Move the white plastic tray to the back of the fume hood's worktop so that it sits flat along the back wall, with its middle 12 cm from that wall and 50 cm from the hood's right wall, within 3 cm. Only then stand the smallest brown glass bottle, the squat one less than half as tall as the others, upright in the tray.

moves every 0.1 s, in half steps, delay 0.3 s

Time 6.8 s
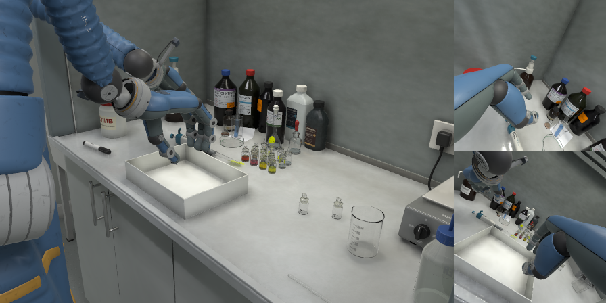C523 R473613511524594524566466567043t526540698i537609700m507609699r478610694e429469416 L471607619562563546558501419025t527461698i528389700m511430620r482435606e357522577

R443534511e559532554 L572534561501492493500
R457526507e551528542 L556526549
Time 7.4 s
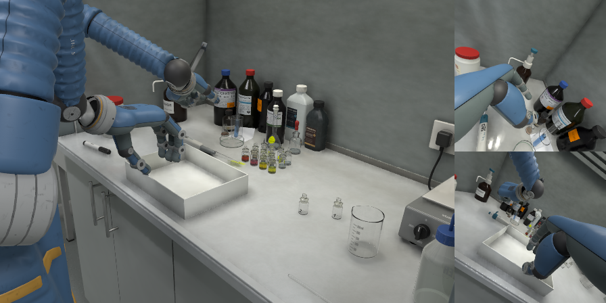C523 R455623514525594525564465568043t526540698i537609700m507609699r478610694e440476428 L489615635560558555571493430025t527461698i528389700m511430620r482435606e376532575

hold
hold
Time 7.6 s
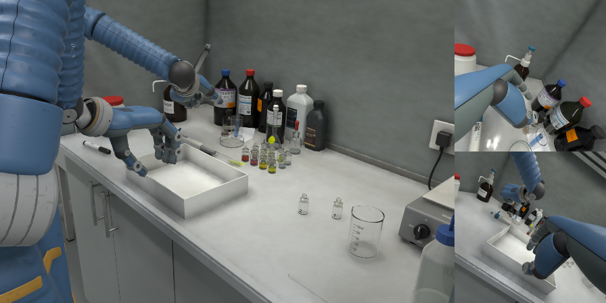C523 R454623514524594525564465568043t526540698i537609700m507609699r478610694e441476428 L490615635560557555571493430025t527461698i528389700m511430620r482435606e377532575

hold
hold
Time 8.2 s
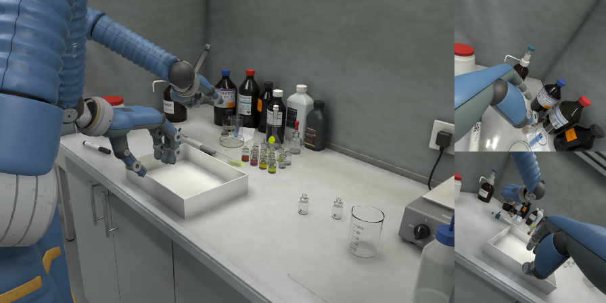C523 R454623514524594525564466568043t526540698i537609700m507609699r478610694e442476428 L490615635561557555570493429025t527461698i528389700m511430620r482435606e377532575

hold
R500500497t500501500i500499500r500499500
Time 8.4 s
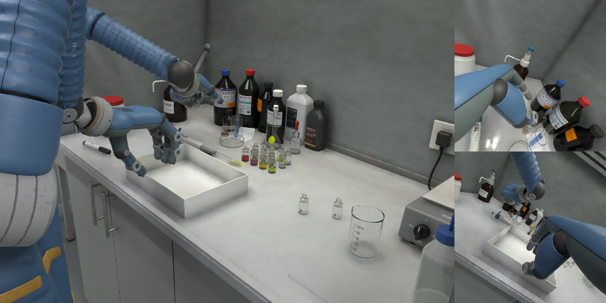C523 R454623514524594525564465568043t526540698i537609700m507609699r478610694e442476428 L490614635561557555570493429025t527461698i528389700m511430620r482435606e377532575

R500516497t500505500i500494500m500495500r500495500e532522528
R500536497t500505500e558542549
R500558497t500505500m500495500r500496500e585566570 L500496497
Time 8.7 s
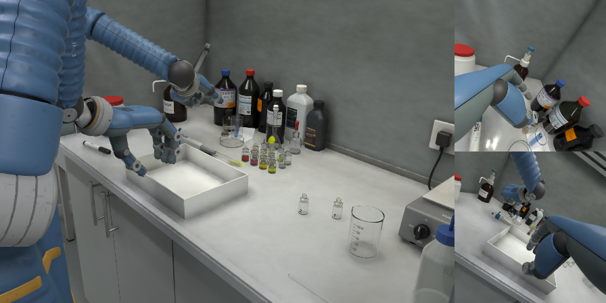C523 R454623514524594525564465568043t526540698i537609700m507609699r478610694e442476428 L490614635561557555570493429025t527461698i528389700m511430620r482435606e377532575

R501570496500500500500t500504499i500497499m500499500e596582579
R500570494t500501500i500499500m500499500e594586575
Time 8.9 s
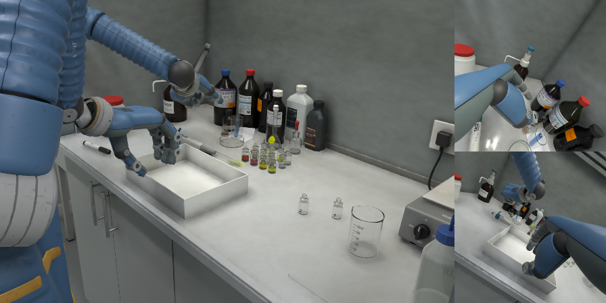C523 R454625514524594525564466568034t527544698i537604700m507605699r478606694e446478431 L490614635561557555570493429025t527461698i528389700m511430620r482435606e377532575

R500558494t500502500i500498500e578578560
R498534496t500506499i500496499m500498499e551552536
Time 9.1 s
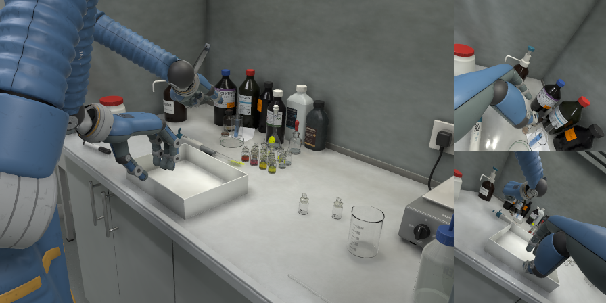C523 R454630514524594525564466568031t527546698i537603700m507603699r478604694e454485438 L490614635561557555570493429025t527461698i528389700m511430620r482435606e377532575

Rt500499500i500501500m500500501
Rm500500501
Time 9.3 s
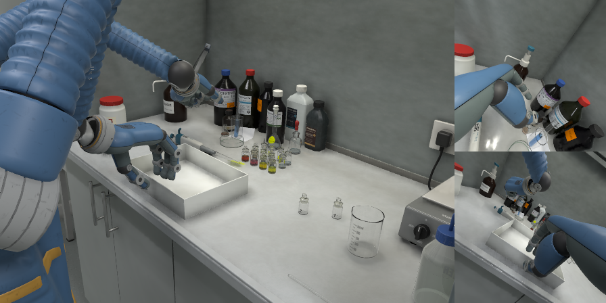C523 R455637514524594525564466568030t527547698i537602700m507603699r478604694e461492444 L490614635561557555570493429025t527461698i528389700m511430620r482435606e376532575

Rm500501500
R500498497
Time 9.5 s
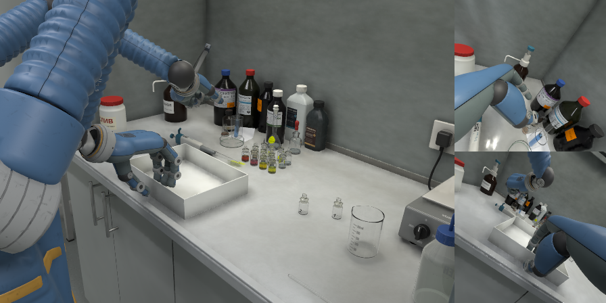C523 R455640514524594525564465568024t527551697i537600699m507602699r478604694e463495445 L490614635561557555570493429025t527461698i528389700m511430620r482435606e376532575

Rt500503500i500496500m500495499r500496500
Rt500504500m500495500r500495500
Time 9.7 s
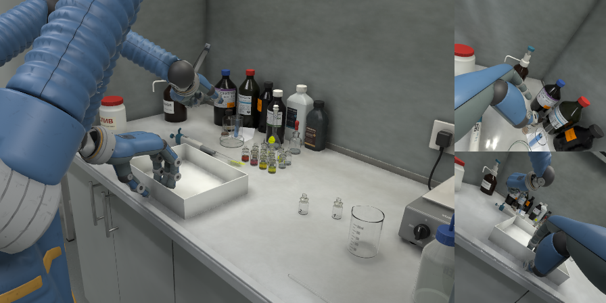C523 R454640513524594525564465568029t527547697i537602700m507603700r478604694e463495445 L490614635561557555570493429025t527461698i528389700m511430620r482435606e376531575

Ri500495500r500495500
Rt500503500i500495500m500496500r500495500
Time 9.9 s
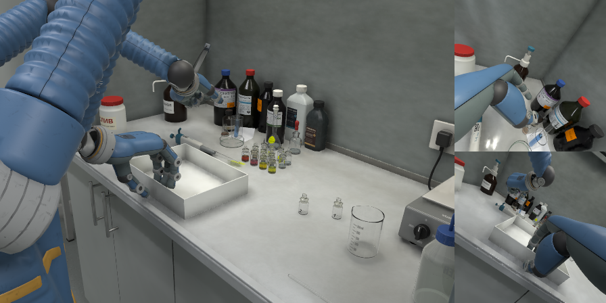C523 R454640513524594525564466568029t527547698i537602700m507602699r478603694e463495445 L490614635561557555570493429025t527461698i528389700m511430620r482435606e376532575

Rt500503500i500495500m500496500r500495500
Rt500503500i500495500m500496500r500495500
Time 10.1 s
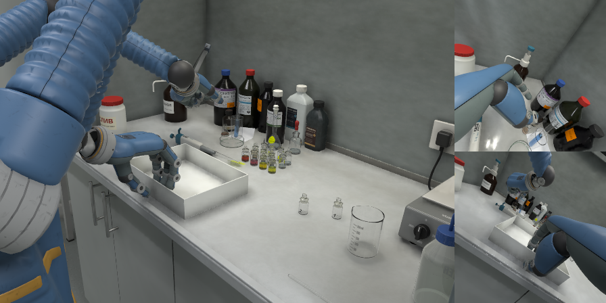C523 R454640513524594525564466568021t527551698i537598700m507598699r478599694e463495445 L490614635561557555570493429025t527461698i528389700m511430620r482435606e376532575

Rt500503500i500495500m500496500r500495500
Rt499503500i500495500m500496500r500495500
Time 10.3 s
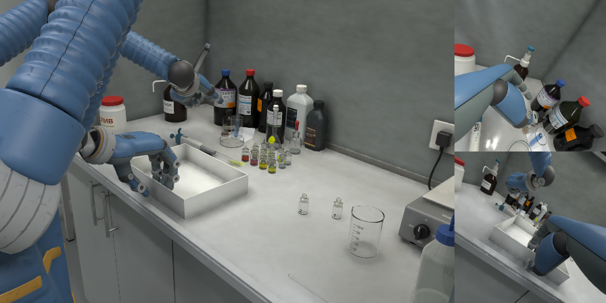C523 R454640513524594525564466568016t527553698i537594700m507595699r478595694e463495445 L490614635561557555570493429025t527461698i528389700m511430620r482435606e376532575

Rt499503500i500495500m500496500r500495500
Rt500504500i500494500m500496500r500495500
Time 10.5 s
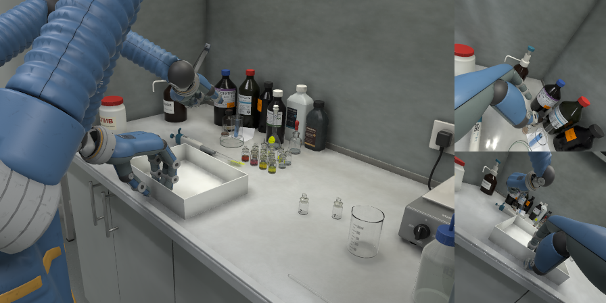C523 R454640513524594525564466568012t527554698i537591700m507592699r478592694e463495445 L490614635561557555570493429025t527461698i528389700m511430620r482435606e376532575

Rt500504500i500499499m500495500r500495500
Rt500504500i500500499m500495500
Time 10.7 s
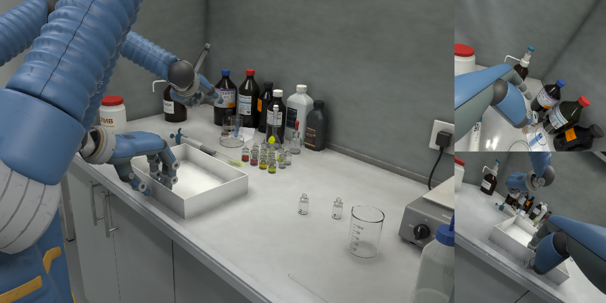C523 R454640513524594525564466568008t526556698i537589700m507591699r478589694e463495445 L490614635561557555570493429025t527461698i528389700m511430620r482435606e376532575

Rt500499500i500498499m500501500r500497500
Rt501508497i500492498m500500499r500497500
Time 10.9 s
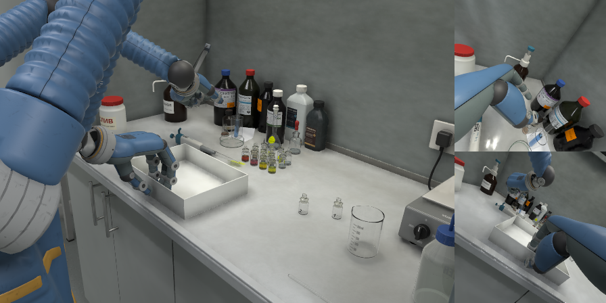C523 R454640514524594525564466568003t527558698i537587700m507588699r478586694e463495445 L490614635561557555570493429025t527461698i528389700m511430620r482435606e376532575

Rt502518494i500486496m500497498
Rt503526491i499483494m500493497
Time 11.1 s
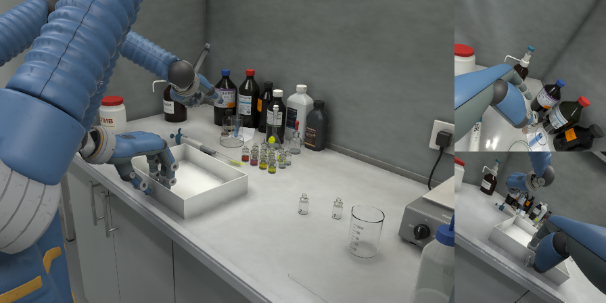C523 R454640513524594525564466568002t526559698i537588700m507586699r478584694e463495445 L490614635561557555570493429025t527461698i528389700m511430620r482435606e376532575

Rr500495498
Ri499483494
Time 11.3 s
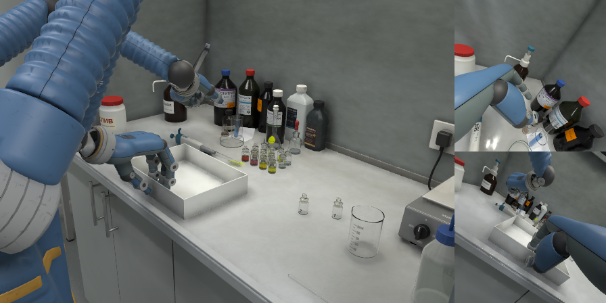C523 R454640513524594525564466568000t527560697i537586699m507586698r478583694e463495445 L490614635561557555570493429025t527461698i528389700m511430620r482435606e376532575

R500494497500500500500r501495498
R500476497t503525491r501495498e533500487
R500452497e553494470
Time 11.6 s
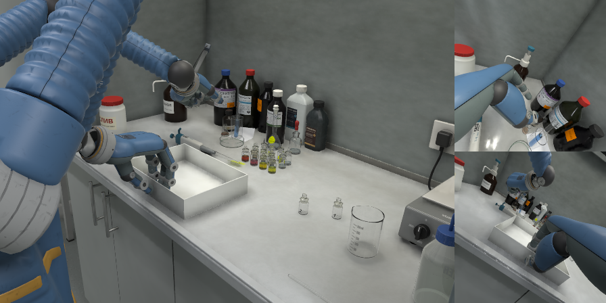C523 R454640513523594525564466568000t527561697i537585700m507584698r478582694e464495445 L490614635561557555570493429025t527461698i528389700m511430620r482435606e376532575

R500420497e552472444
R504396495e536450423
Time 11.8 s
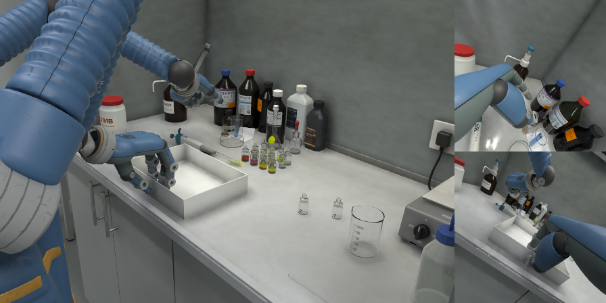C523 R454639514523594525565466568000t527561697i537585700m507584698r478582694e465495445 L490614635561557555570493429025t527461698i528389700m511430620r482435606e376532575

R519382490503500497500
R540386482507500495500
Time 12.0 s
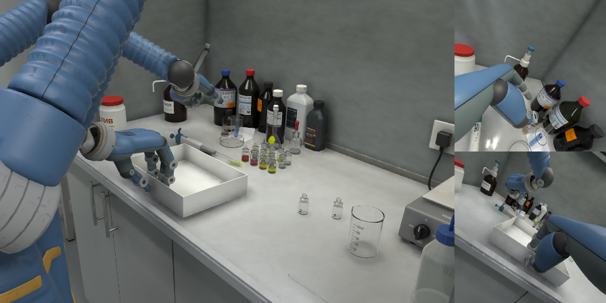C523 R454635513523594524565466568000t527561697i537585700m507584698r478582694e470493440 L490614635561557555570493429025t527461698i528389700m511430620r482435606e376532575

R568410472509500492500
R586434466512500489500
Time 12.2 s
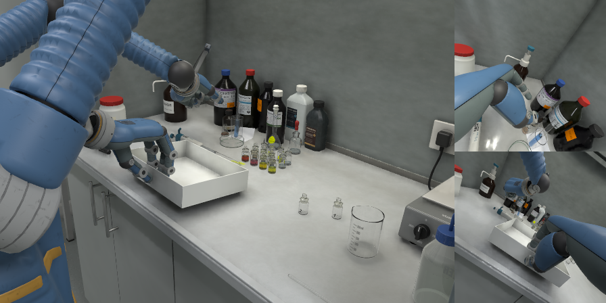C523 R455626513523594524565467568000t527561697i537586700m507584698r478582694e472487431 L490614635561557555570493429025t527461698i528389700m511430620r482435606e376531575

R580458466512500489500
R559472475
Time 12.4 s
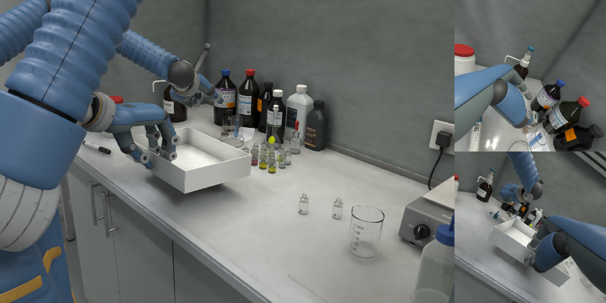C523 R461614511525593526564464568000t527561697i537586700m507584698r478581694e475481421 L490614635561557555570493429025t527461698i528389700m511430620r482435606e376531575

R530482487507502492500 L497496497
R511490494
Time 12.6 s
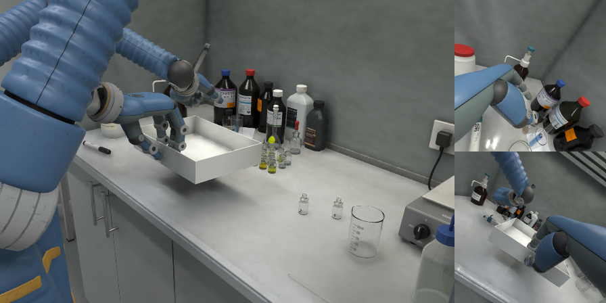C523 R467611509527592528563461567000t527561697i537586700m507584698r478581694e479479413 L490614635561557555570493429025t527461698i528389700m511430620r482435606e376532575

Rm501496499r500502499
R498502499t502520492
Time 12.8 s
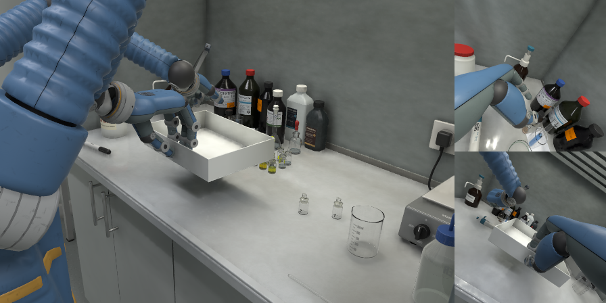C523 R472609507527591531562459566000t527561697i537586700m507584698r478581694e481479410 L491614635561557555570493429025t527461698i528389700m511430620r482435606e376532575

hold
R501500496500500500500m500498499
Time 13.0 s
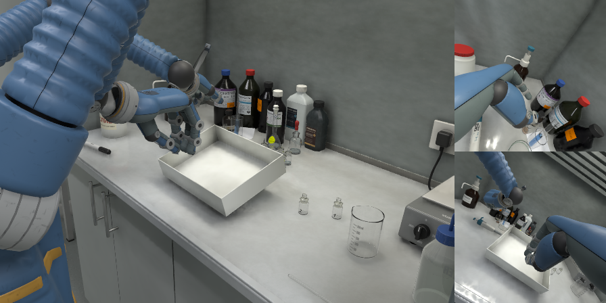C523 R473608507529590532562457566000t527567696i537584700m507581697r478578692e480479411 L490614635561557555570493429025t527461698i528389700m511430620r482435606e376532575

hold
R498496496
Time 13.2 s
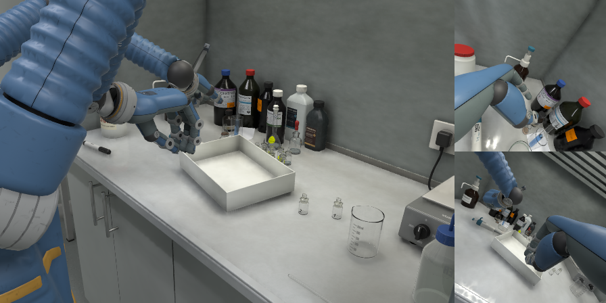C523 R473608507530590531562457565000t527567696i537584700m508580697r478581692e480479412 L490614635561557555570493429025t527461698i528389700m511430620r482435606e376532575

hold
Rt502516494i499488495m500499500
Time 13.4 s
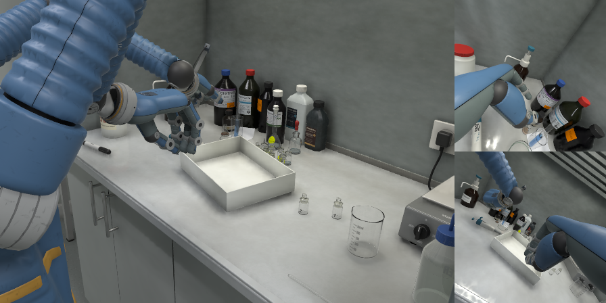C523 R473608507530590531562457566000t527567696i537584700m508580697r478581692e480479411 L490614635561557555570493429025t527461698i528389700m511430620r482435606e376532575

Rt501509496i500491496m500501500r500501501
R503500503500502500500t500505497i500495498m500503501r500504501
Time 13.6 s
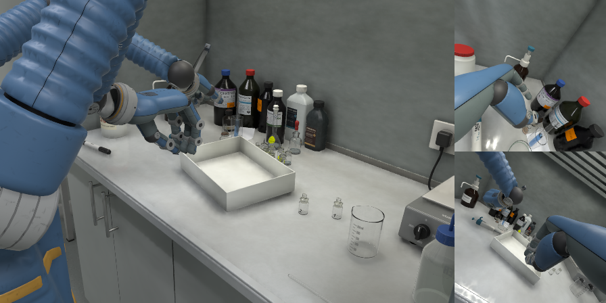C523 R473608507530590531562457566000t527567696i537584700m508580697r478581692e480479411 L490614635561557555570493429025t527461698i528389700m511430620r482435606e376532575

R508506509500504500500t499493500i500509501m500508501r500512501
R514516520502506501500t499481502i501518502m499518503r500516500
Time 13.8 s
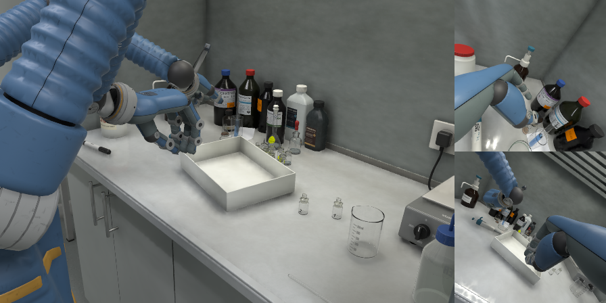C523 R473608507530590531562457566000t527567696i537584700m508580697r478581692e480479411 L490614635561557555570493429025t527461698i528389700m511430620r482435606e376532575

R520526531502508501500t499479503i501513500m500515501r500511500
R528536541502512501500i500513500m500514501r500512501e512542562
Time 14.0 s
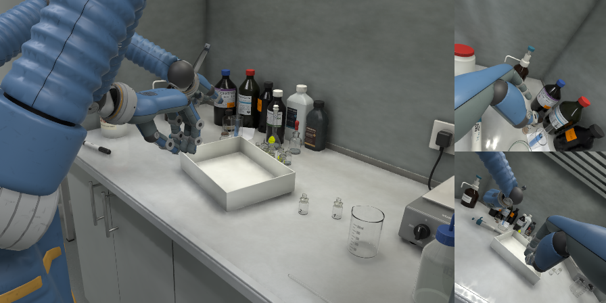C523 R474609508530590531563457565000t527565695i538585700m508584698r478587693e480479413 L490614635561557555570493429025t527461698i528389700m511430620r482435606e376532575

R534542549501514498500m500507500e512550572
R536546553503516500500t500499500i499505500e509554575
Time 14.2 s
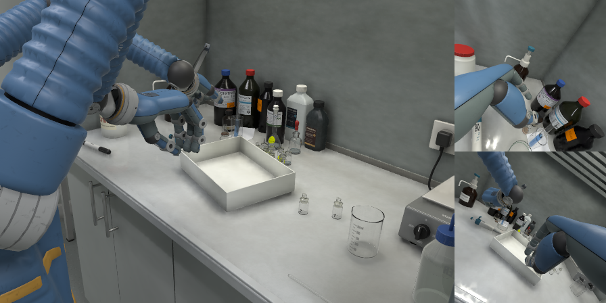C523 R475610510530590531564457564016t526554697i538597701m507594699r478596693e480481416 L490614635561557555570493429025t527461698i528389700m511430620r482435606e376532575

R538548554503514500500e505556573
R534550549503514500500i499499500e505556571
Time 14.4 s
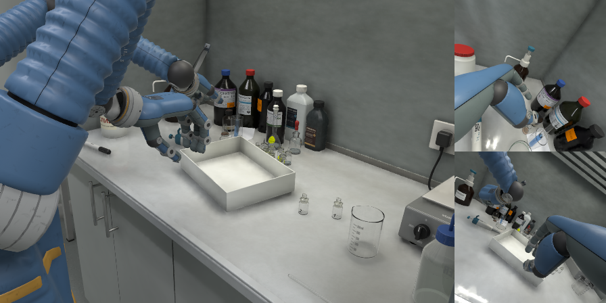C523 R478614514531590529567457561031t526545698i538603700m507602699r478602694e481485422 L490614635561557555570493429025t527461698i528389700m511430620r482435606e376532575

R529554539503512500500e504558568
R520556526503508500500t501501500i500499500e505558561
